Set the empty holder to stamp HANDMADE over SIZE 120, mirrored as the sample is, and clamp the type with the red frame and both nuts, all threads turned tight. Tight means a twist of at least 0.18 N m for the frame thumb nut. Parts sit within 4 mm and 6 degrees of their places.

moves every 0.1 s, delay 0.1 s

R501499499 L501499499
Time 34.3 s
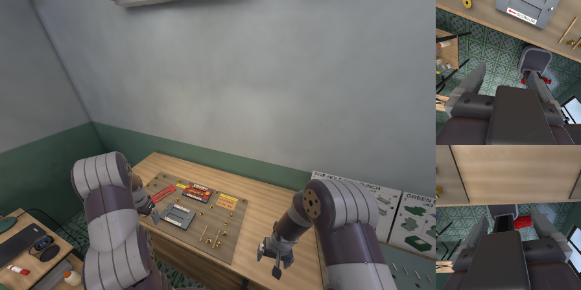C532 R556684311500600499597500476094e555560292 L419665346500600500597500476094e440555306 E514533

E495510
E483536
E468568
E456593
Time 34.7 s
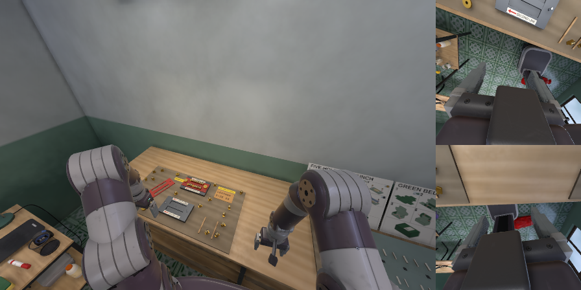C539 R551681315500600499598500481094e552557296 L412662343500600499598500482094e436553304 E511539

E453599
E461583
E476552
hold
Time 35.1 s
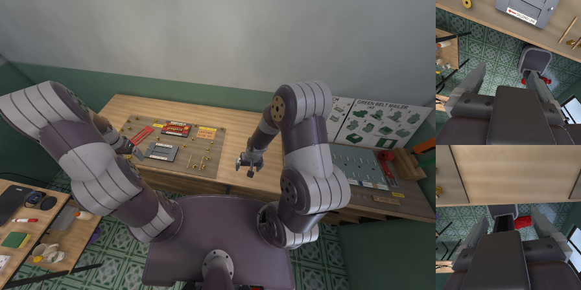C560 R536674328500600499600500498094e540550308 L394655331500600499600500499094e424546297 E501560

hold
hold
hold
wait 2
B500501500
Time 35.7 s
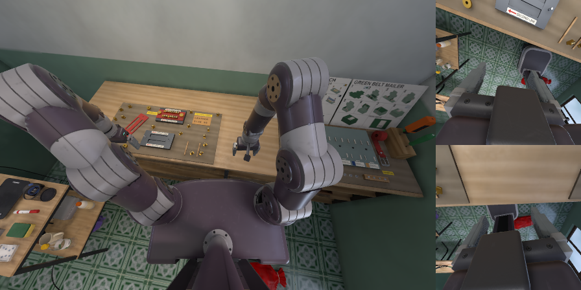C562 R534674329500600499600500500094e539549309 L393654330500600499600500500094e423545296 E500562

B501506499
B503513497
B504522496
B506531495
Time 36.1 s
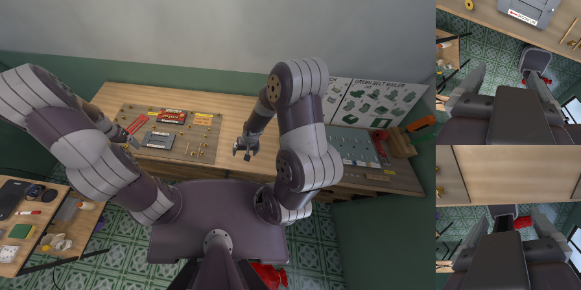C562 R534674329500600499600500500094e537549310 L392654330500600500600500500094e422545296 E500562

B508540493
R497499499 B509547491
B510552490
B511557490
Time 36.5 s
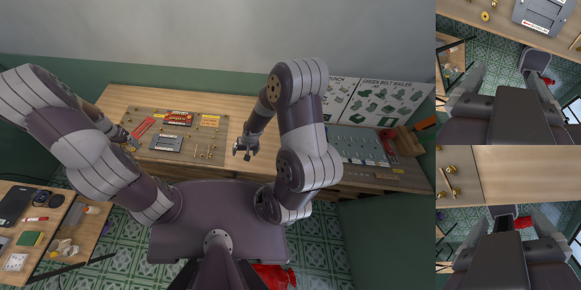C562 R534674329500600499600500500094e538549310 L393654330500600499600500500094e423545296 E500562

B512562489
B513566488
B514569487
L499500499 B514569487
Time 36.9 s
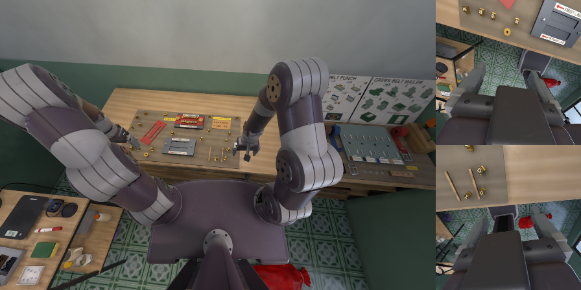C562 R534674329500600499600500500094e541549309 L393654330500600500600500500094e426545295 E500562

B514570487
B513568488
B513566488
B512563488
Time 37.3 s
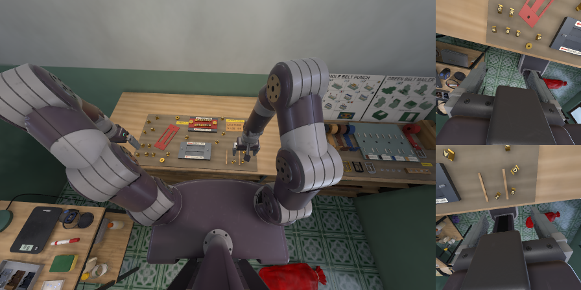C562 R535674329500600499600500500094e539549309 L393655330500600499600500500094e424545296 E500562

B512559489
B510553491
B509547492
B508540493
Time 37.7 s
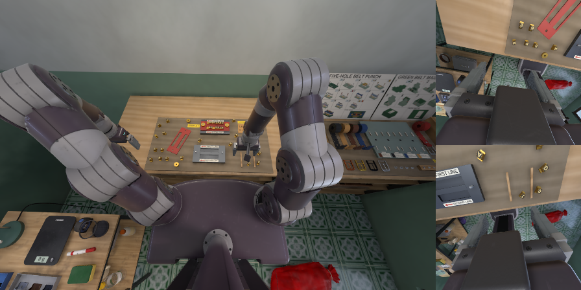C562 R535674329500600499600500500094e540549309 L393655329501600499600499500094e425545296 E500562

B507532494
B505524495
B503515497
B501507499
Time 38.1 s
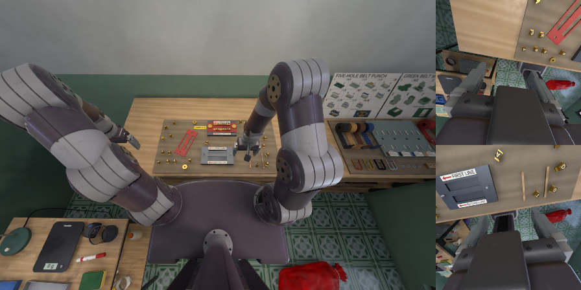C562 R535674328500600499600500500094e541549309 L394655329501600499600500500094e426545295 E500562

hold
hold
hold
hold
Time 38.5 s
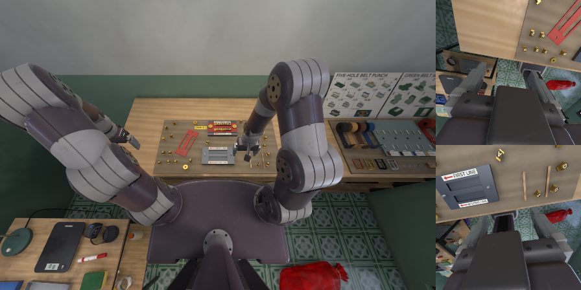C562 R534674329500600499600500500094e538549310 L393654330500600500600500500094e423545296 E500562

hold
hold
hold
hold
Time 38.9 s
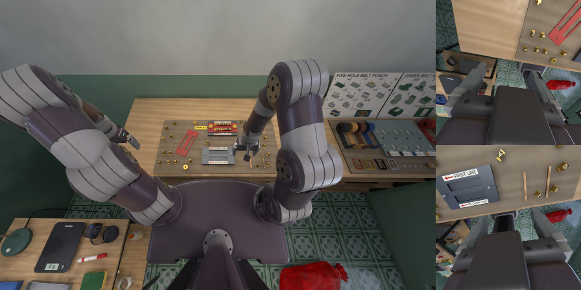C562 R534674329500600499600500500094e539549309 L393655330500600499600500500094e423545296 E500562

R501501499 L501501499
R501507499e500508500 L501507499e500508500
R501516499e500517500 L501515499e500516500
R501523499e500523501 L501522499e499522501
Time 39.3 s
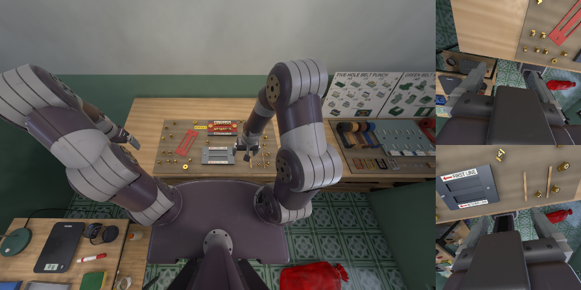C562 R534674329500600499600500500094e538549310 L393655330500600499600500500094e423545296 E500562

R500525499e499525504 L501525499e498524502
R500523499e499523502 L501523499e499523501
R501520499e500521499 L500520499e500521499
R501514499e501517495 L501514499e502518497
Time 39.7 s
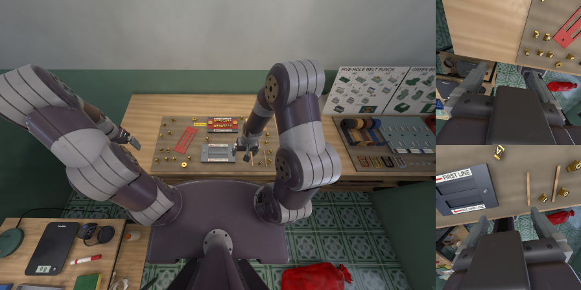C562 R534675329500600499600500500094e538550311 L393656330500600499600500500094e423545297 E500562

R501507498e501509495 Le503510497
hold
hold
hold
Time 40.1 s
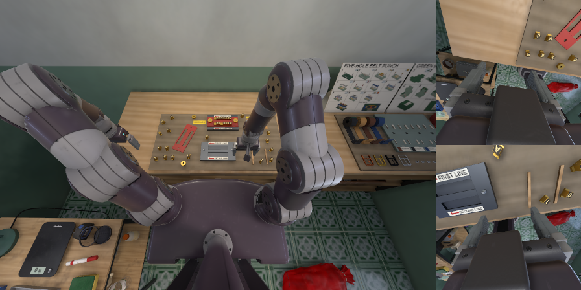C562 R534673329500600499600500500094e538549309 L393654330500600500600500500094e423545296 E500562

L500500499
R501499500 L501500499
R504496506500503500500 L507500504500497500500
R508492514500507500500 L516500511500493500500
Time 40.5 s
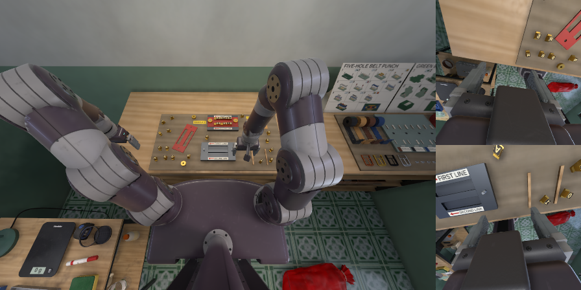C562 R534674329500600499600500499094e539550309 L393655330500600499600500501094e423545296 E500562

R515486528500514500500 L529501523500486500500
R521480541501520500500 L542503534500480500500
R526476551501525500500 L551504541501475500500
R528473555500527500500 L556504545501473500500
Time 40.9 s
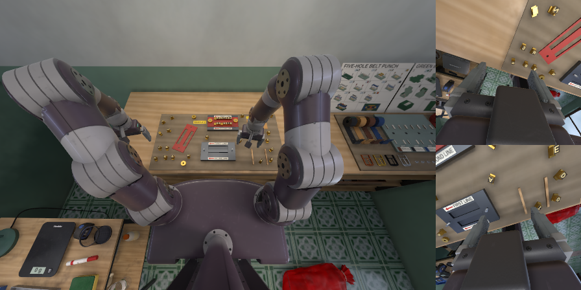C562 R542666346500600500596500471094e545548311 L409656344500600499596501528094e431547304 E500562

R528472557500528500500 L558504547501472500500
R528472556501528499500 L558505547501472499500
R526474553501526499500 L554505544501474499500
R523477547501523500500 L548504538501477499500
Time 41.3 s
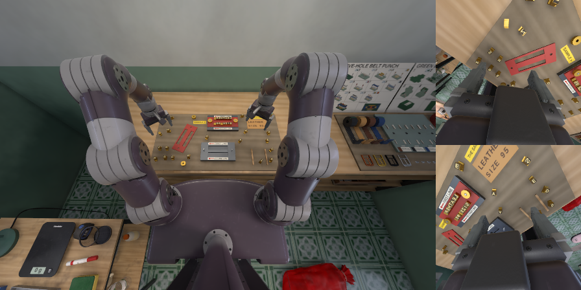C562 R552655367500600499580500439094e549550315 L430658360499600499580501560094e440550312 E500562

R517483534501517500500 L535502528501483499500
R510490520501510499500 L522501517501489499500
R504495508501504499500 L510501508502495499500
R500498502
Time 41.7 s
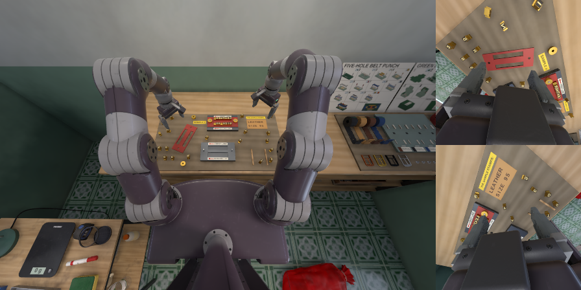C562 R559649380500600500564500424094e553555321 L443659371499600499564501576094e447556320 E500562

L500500499
R499500499500500500500
R500500499
hold
